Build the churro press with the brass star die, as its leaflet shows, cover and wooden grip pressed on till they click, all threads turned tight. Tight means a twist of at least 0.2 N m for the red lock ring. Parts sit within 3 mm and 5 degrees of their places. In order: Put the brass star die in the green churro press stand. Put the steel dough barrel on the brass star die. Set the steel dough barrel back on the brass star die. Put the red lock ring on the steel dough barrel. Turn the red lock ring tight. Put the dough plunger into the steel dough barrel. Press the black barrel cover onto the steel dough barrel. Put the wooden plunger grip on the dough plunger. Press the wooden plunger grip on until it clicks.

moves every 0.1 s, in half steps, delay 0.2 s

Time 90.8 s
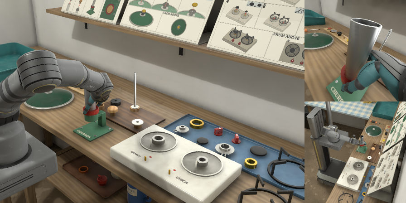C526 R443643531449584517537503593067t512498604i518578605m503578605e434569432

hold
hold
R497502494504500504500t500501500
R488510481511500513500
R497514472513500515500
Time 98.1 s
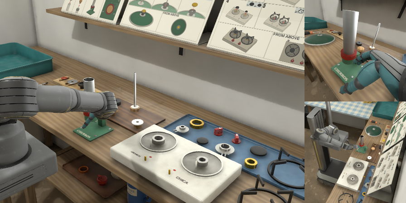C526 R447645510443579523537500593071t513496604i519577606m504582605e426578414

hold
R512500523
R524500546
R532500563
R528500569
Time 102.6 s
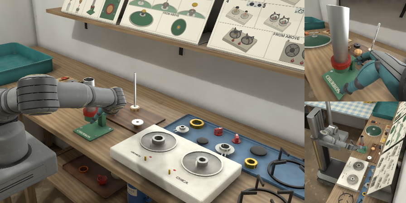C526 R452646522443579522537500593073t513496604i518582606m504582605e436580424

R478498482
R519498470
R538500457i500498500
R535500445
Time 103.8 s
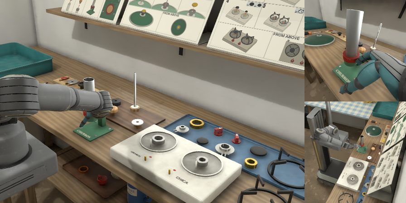C526 R443646512444579524539500592072t513496604i514580605m503582605e426577415

Ri500506499
hold
hold
R509500511500490500500
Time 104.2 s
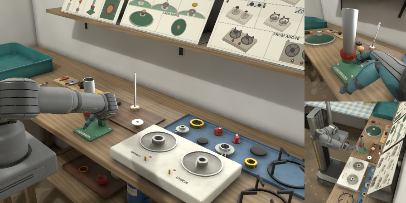C526 R447646510443579523537500593072t513496604i518580606m504582605e427579414

R520500524500480500500
R531500537500468500500
R538500546500462500500
R540500548500458500500
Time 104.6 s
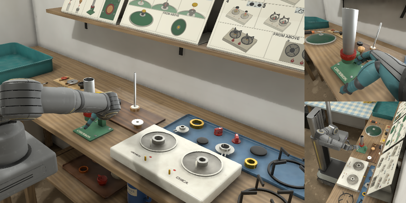C526 R448646511442579520533500595073t513496604i518582605m504582605e430580416

R537500552500456500500
R523500552500456500500
R507500555500456500500e548518591
R491500555500456500500e538512592
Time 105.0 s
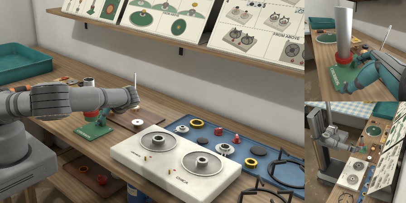C526 R455646518439579505509500600073t513496604i518582605m504582605e442586428

R481500556500456500500e528502593
R471498548500458498500e520500584
R465496533500458498500e511496571
R456494516500456498500
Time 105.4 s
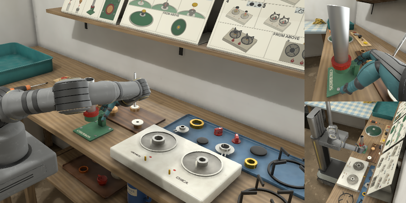C526 R455646527439578489482500598073t513496604i518582605m504582605e450589444

R451494506502456498500t500504500i500496500m500497500
R454494500502462498500t500506500i500494500m500495500
R462496498500470498500t500506500i500494500
R478496498500482500500t500506500i500494500m500495500
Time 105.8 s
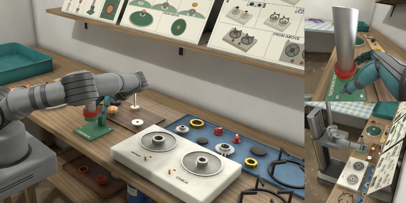C526 R448645531445579474457500590072t513497604i518581605m504582605e452589454

R490498499t500506500i500500501m500495500
R498498500500498500500t500506500i500502500m500495500
R500500500t500501500m500495500
Rt500506500i500496500m500498500
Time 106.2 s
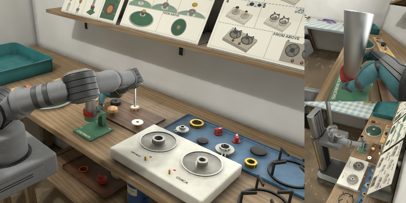C526 R443645531449580467445500584058t513504604i518575605m504575605e452589457

Rt501521498i500487500m500494499
Rt502534494i500479499m500490499
R500500500500502500500t502536492i499479498m500488498
R500500500500514500500t503537491i499477497m500485498
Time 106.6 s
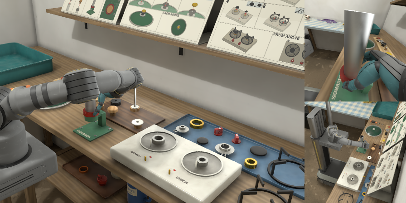C526 R443645531450580467445500584055t513506604i518574605m504574605e452589457

R500500498500528500500t503537490m500485497
R502500498500538500500
R502500496500542500500
R500500496500544500500
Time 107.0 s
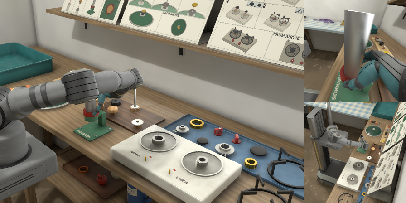C526 R443645531447580470451500587052t513508605i518573606m503573605e452588454

R500500496500544500500
R500500498500544500500
R500500498500542500500
R500500498500542500500
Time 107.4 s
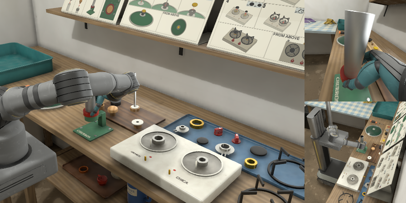C526 R443645530442580485475500597052t513508605i518573606m503573605e449584445

R500500498500542500500
R500500498500544500500
R500500498500542500500
R502502498500534500500
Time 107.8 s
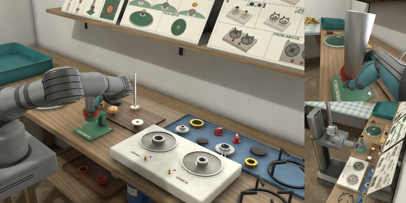C526 R443645530440580500499500600052t512508604i518572606m503573605e445580438

R502502498500526500500
R502502500500518500500
R500500500500516500500
R502500500502516500500t507537490
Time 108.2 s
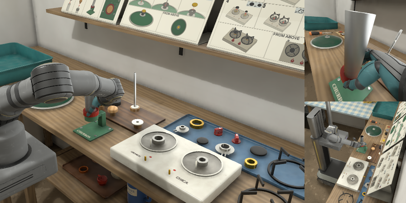C526 R443645530441580512520500598052t511508604i519572606m503573605e440577433

R502500502500498500500
R502500502
hold
hold
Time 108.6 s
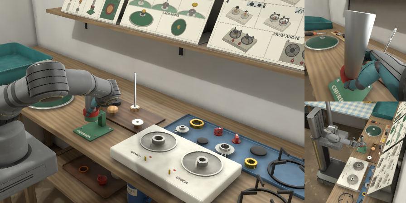C526 R443645530442580516527500596052t510508604i519572606m504573605e439575432

Rt507537490i498478497
R500500500500502500500
R500500500500510500500
R500500500500516500500
R500500500500516500500
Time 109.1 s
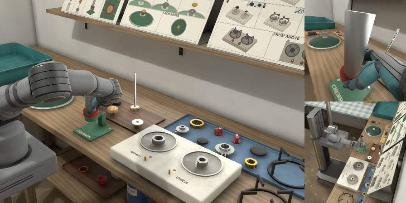C526 R443645530441580514523500597052t512508604i519572606m503573605e439576432

hold
Rt509537490
hold
hold
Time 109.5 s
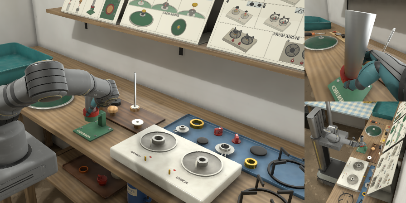C526 R443645530443580518530500595052t510508604i519572606m503573605e438575431

hold
Rt510537490i497477497m500486498
hold
R502500502
hold
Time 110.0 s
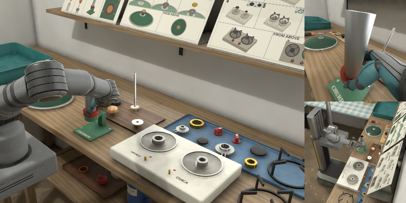C526 R443645530443580518530500595052t511508604i518572606m503573605e438575431

hold
Rt507527495i499484498m500490498
Rt502508500i499495500m500497500
Rt500499500i500501500m500501500
R500500502t500499500i500502500m500502500
Rt501499500i500502500m500502500
Rt501499500i500503500m500503500
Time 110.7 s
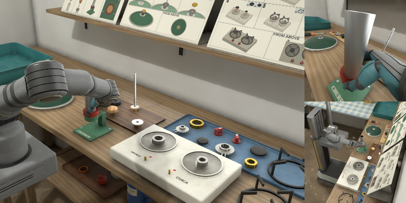C526 R443645530443580518530500595056t511505604i518574606m503574606e438575431

Rt501494500i500506500m500506500
Rt502487499i500509500m500511500
Rt501491500i500509500m500507500
Rt501497500i500504500m500502500
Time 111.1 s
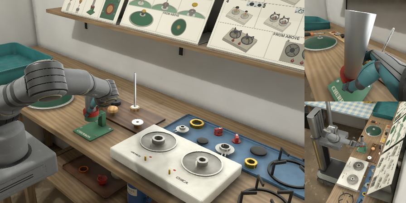C526 R443645530443580518531500595065t511501604i518579606m503579606e438574431

Ri500499500
Ri500497500
Rt500501500
hold
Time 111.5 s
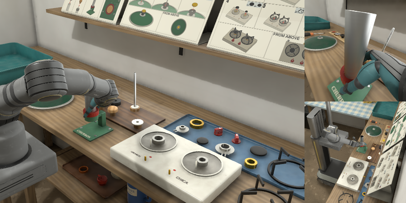C526 R443645530443580518531500595076t513495604i518584606m503583606e438574431

hold
R504498500
R516492496
R531484491
R543478488
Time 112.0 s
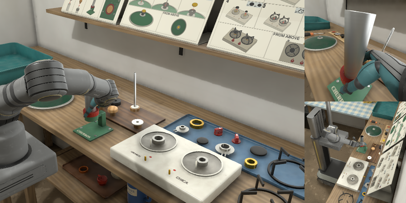C526 R443645530443580518531500595074t513496604i518582605m503583606e438574431

R549474489
R552466505499498494500
R550458527497496488500t500504500i500498500m500498500
R549446555494492477500t500509500i500492500m500493500
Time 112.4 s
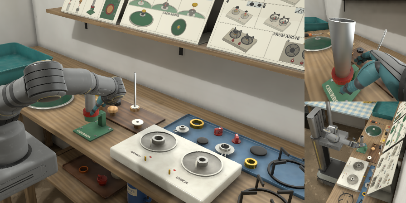C526 R451641528443580518531500595074t513496604i518582605m503583606e437575430

R551438575493492471500t500513500i500489500m500489500
R552436587493490465500t500512500i500489500m500489500
R552436593494490461500t500512500i500489500m500488500
R549440595492488459500t500512500i500489500m500488500
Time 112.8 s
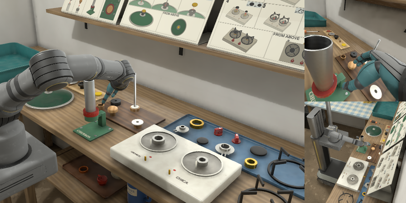C526 R460632537453587513527500596055t513506604i518573606m503575606e439571439

R547444597492488459500t500507500i500492500m500491500
R549450599492488459500t500508499i500494499m500497499
R551454601494488459500t500499500i500497500m500497500
R551464601494490461500t500501500i500499500m500498500
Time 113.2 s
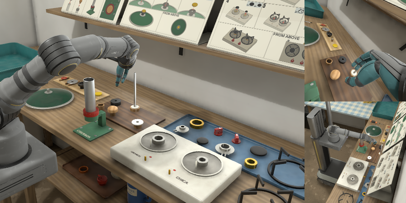C526 R469622553474596505519500598031t513518604i518561606m503562606e440567455

R547476595495492467500t501511497i500491498m500494498
R541492576496494476500t500501500i500498500m500497500
R531502555497496484500t500506499i500495499m500497499
R519506530t501515495i499490497m500494498
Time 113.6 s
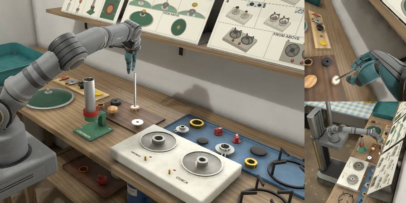C526 R479616570494600500513501599019t513524603i518555604m503558604e441570474

Rt500497501i500503501m500501501
Rm500503501
hold
hold
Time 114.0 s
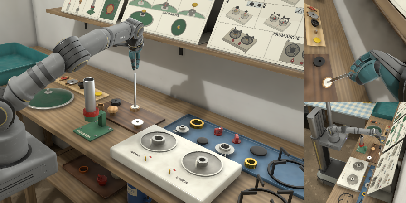C526 R482617575499600499512501599013t513529603i517553604m503555605e441574483

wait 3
R500498498
hold
hold
R500512500502500500500
R498526500502500498500
R498536500
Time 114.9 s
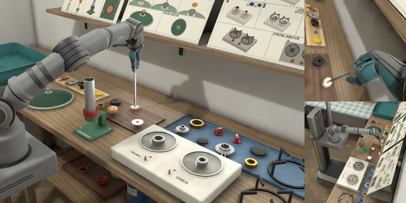C526 R482617575500600499512501599024t513521604i518558606m503558605e441574482

R500536498t500504500i500496500m500498500
R500532498t500506500i500493500m500495500
R500524498
R500516500t500505500i500493499m500495500
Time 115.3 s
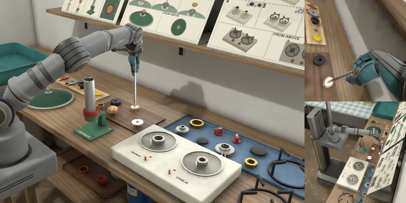C526 R482622575500600500512500599023t513522605i518557606m503558605e442575481

Rt500504500i500493499m500495500
Rt500504500i500494500m500495500
Rt500504500i500495500m500495500
Rt500505500i500495500m500495500
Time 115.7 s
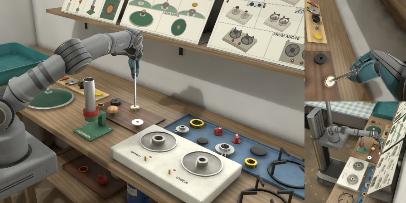C526 R482625575500600500512500599009t513528605i518548605m503551605e442576481

Rt499500500m500497500
Rt500505498i500497498m500499499
R500496498t501509496i499495497m500498498
R500484498t501514495i499495497m500497498
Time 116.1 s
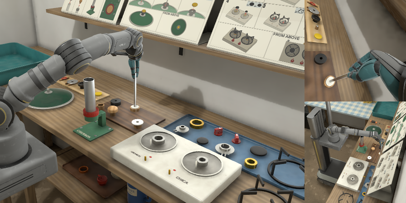C526 R482625575500600500512500599003t513530605i518544606m503547606e442576481

R500468498m501495497
R498450498t500510497m501493497
R493436493498498500500t500508497i500495498
R482418482496496500500t500509497
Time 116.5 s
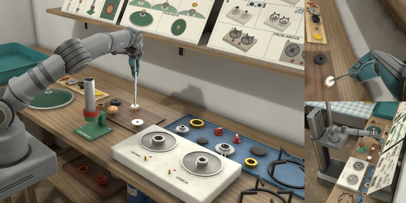C526 R482623575501600500512500599000t514534603i517540604m503549606e442575481

R469406471492492501500e473458491
R456396458490490501500e466448481
R447394449488490501500t501511496i499494498
R439394442488488501500
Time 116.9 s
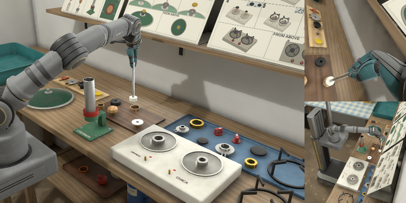C526 R479611572501600498510502599000t513533604i518540604m503548605e439571480

R433398438488488501500
R430402433486488501500t501512495
R428406431486488501500
R426410429486488501500
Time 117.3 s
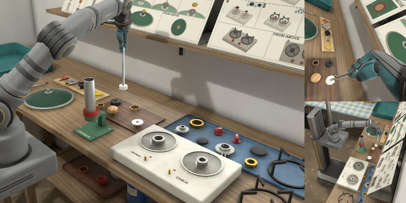C526 R469593563501600492503508600000t513533604i518540604m503548605e433561475

R424416427486488501500
R422424427488488501500
R424432429488490501500e435462464
R434448436492492501500e433466466
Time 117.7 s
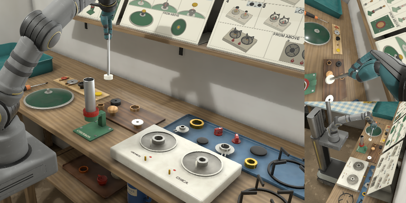C526 R456577551502599484496516599000t513533604i518540604m503548605e424553468

R445468447492494501500e437472470
R461492462e450480475
R476510476e463488483
R489514489498498502500e479494490
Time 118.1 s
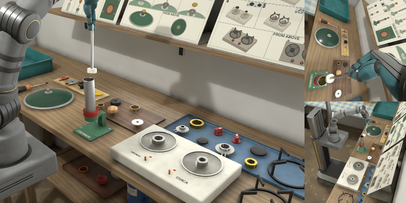C526 R444567540503598480491520597000t513533604i518540604m503548605e413547462

hold
hold
hold
R509506491
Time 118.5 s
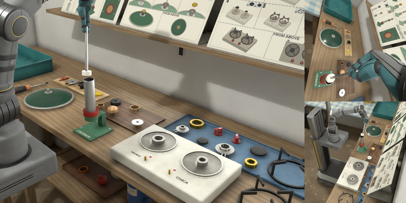C526 R441569537503598478490522597000t513533604i518540604m503548605e408545460

R513512485
R513518485
R507516491
R502512496
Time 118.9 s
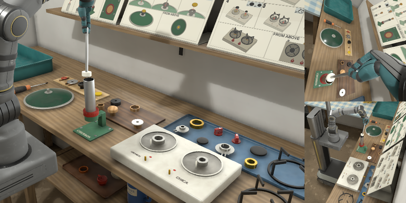C526 R442570536503598478490522597000t513533604i518540604m503548605e408545459

R502506500
R502502504
R503500508
R503500512
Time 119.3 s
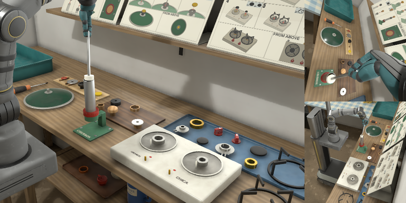C526 R443572535503598478490522597000t513533604i518540604m503548605e407545458

R503500514
R501500506504500500500
R503500494510500501500e485496485
R500500482518500504500e481498462
